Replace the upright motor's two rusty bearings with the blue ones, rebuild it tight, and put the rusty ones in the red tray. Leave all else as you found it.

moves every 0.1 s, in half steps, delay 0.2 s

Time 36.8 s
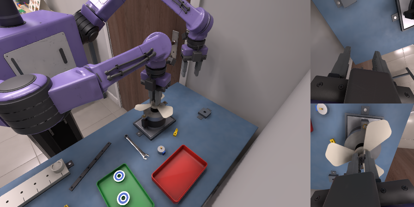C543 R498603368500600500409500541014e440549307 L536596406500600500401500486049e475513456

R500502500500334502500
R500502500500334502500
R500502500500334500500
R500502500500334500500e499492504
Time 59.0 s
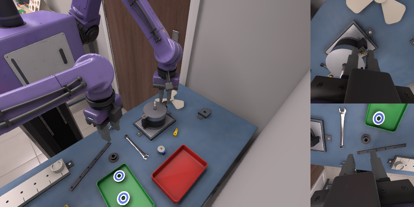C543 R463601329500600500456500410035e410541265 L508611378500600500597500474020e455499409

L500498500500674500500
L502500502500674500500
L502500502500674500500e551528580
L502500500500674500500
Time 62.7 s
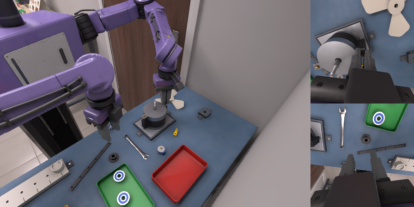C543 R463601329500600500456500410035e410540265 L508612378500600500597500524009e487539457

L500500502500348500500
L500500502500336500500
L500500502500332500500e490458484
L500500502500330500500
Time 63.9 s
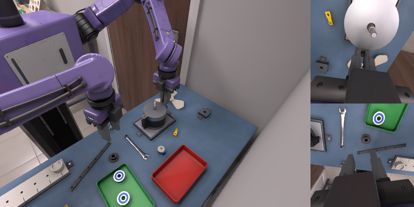C543 R463601329500600500456499410035e410540265 L508612378500600499418501557009e482521450

L498500502500330502500
L498500502500330502500
L498500502502330502500e460448438
L498500502502330502500
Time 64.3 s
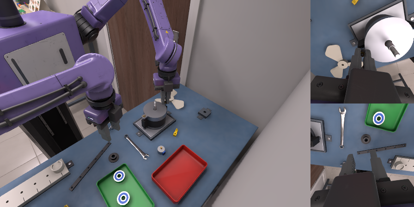C543 R463601329500600500456499410035e410540265 L508612378500600499403500475009e477513443

L498500502502330502500
L498500502502330502500e454460427
L498500502502330500500
L498500500502330500500
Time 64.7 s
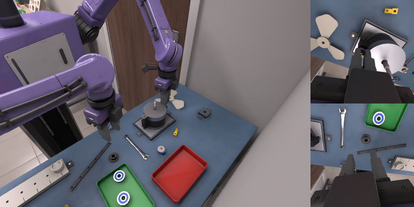C543 R463601329499600500456499410035e410541265 L508612378500600499456499410009e471505434

L498500500502330500500e452476424
L498500500500330500500
L498500500500330500500
L498498500500330500500
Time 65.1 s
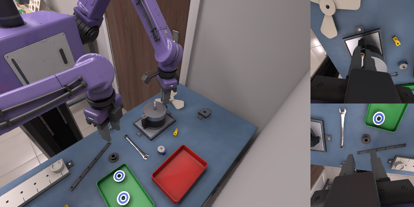C543 R463601329499600500456499410035e410541265 L508612378500600500540500408009e464501423

L498498500500330500500
L500498500502330500500
L500498500502330500500e456506429
L500498502502330500500
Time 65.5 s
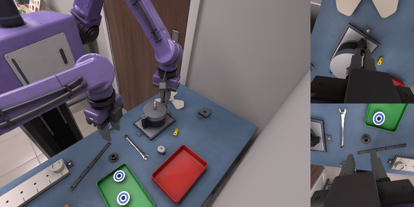C543 R463601329499600500456499410035e410541265 L508612378500600499596500471009e458499412

L500498502502332500500e467510447
L500498502500366500500
L500498502500412500500e488504482
hold
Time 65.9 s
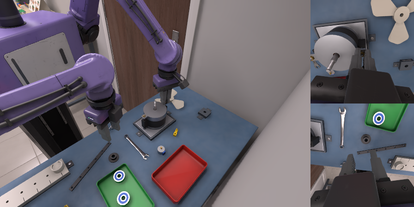C543 R463601329499600500456499410035e410540265 L508612378500600499584500554009e451500402

hold
hold
hold
hold
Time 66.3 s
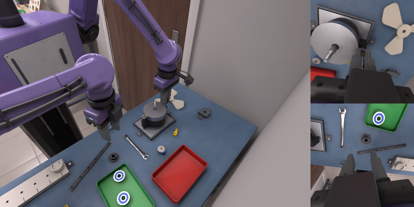C543 R463601329500600500456500410035e410540265 L508612378500600499566500575009e450500400

L500498500500500500511
hold
hold
hold
hold
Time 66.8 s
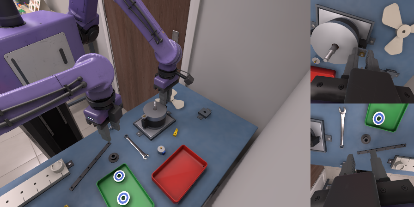C543 R463601329500600500456500410035e410540265 L508612378500600499566500575020e450500400

L498498500500534500500
L498492500500580500500
L498490502500624500500e527486552
L500492502500652500500e535488564
L500496502500662498500e542492571
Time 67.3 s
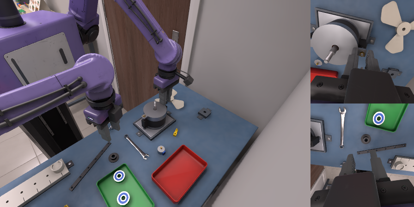C543 R463601329500600500456500410035e410540265 L508612378500600499574500567020e450500401

L500498500500666498500
L500500498500668498500
L500500498500668500500
L500500500500668500500e550512576
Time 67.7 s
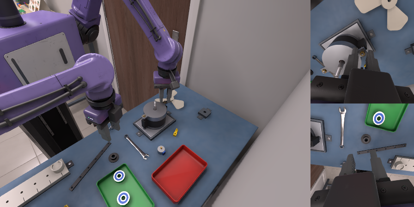C543 R463601329500600500456500410035e410541265 L508611379500600500600500495020e456498411

L500500500500668500500
L500498502500668500500
L500500502500668500500e549528578
L500498500500668500500
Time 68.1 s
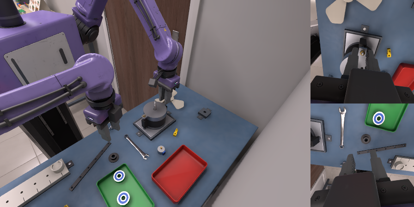C543 R463601329500600500456500410035e410540265 L508611378500600500562500421020e463499421

L502500500500668500500
L502500500500668498500e546546573
L502500500500668498500
L502500500500668500500
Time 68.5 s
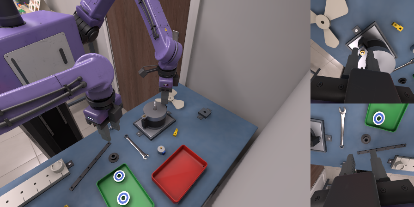C543 R463601329500600500456500410035e410540264 L508611378500600500481500402020e470504432

L502500500500666500500
L502500500500666500500e536558558
L502498500500666500500
L500498500500668500500
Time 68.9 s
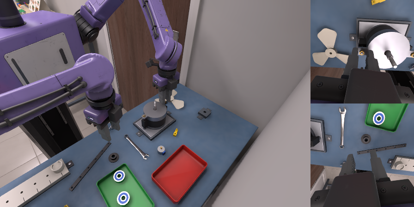C543 R463601329500600500456500410035e410541265 L508611379500600500413500450020e476511442

L502498502500668498500e528558544
L500500500500668500500
L500500500498668500500
L500500500500668500500e520556531
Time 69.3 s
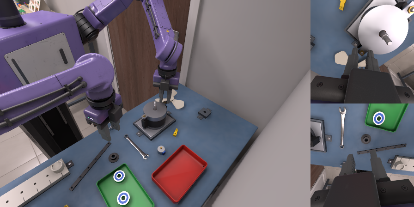C543 R463601329500600500456500410035e410541265 L508611379500600500405500532020e481519449

L500500500500668500500
L500500500500668498500
L500500500500668498500
L500500500498668500500e511546520
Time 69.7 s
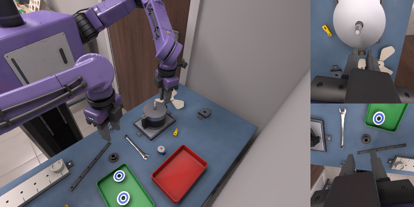C543 R463601329500600500456500410035e410540264 L508611378500600500462500592020e484527454

L500500500500668500500
L500500500500668500500
L500500500500668500500e508544513
L500500500500670500500
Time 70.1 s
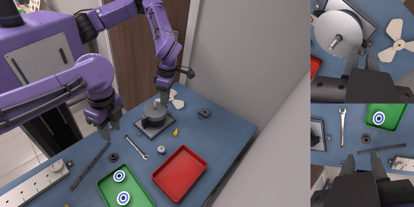C543 R463601329500600500456500410035e410540265 L508611378500600500544500590020e486534457

L500500500500668500500
L500504500500640500500
L500510500500602500500
L500510500500560500500
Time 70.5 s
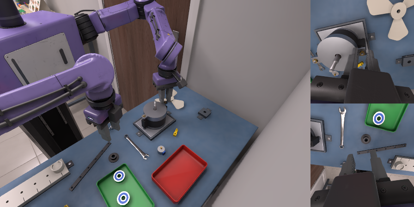C543 R463601329500600500456500410035e410541265 L508611378500600500597500526020e487540458

hold
hold
hold
hold
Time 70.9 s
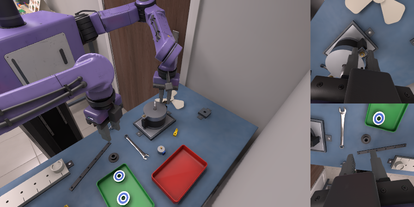C543 R463601329500600500456500410035e410541265 L508612378500600500598500482020e487543459

hold
L500500500500500500480
hold
hold
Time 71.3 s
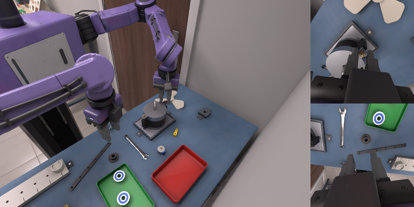C543 R463601329500600500456500410035e410541265 L508612378500600500598500480019e487543459

hold
L500500500500486500500e499502504
L500500500500442500500
L500500500500396500500e498486498
L500500500500360500500
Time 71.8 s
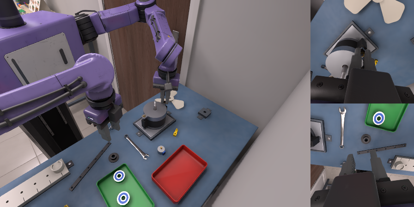C543 R463601329500600500456500410035e410541265 L508612378500600500598500482009e487543459

L500500500500342500500
L500500500500336500500
L500500502500334500500e491462491
L500500502500332500500
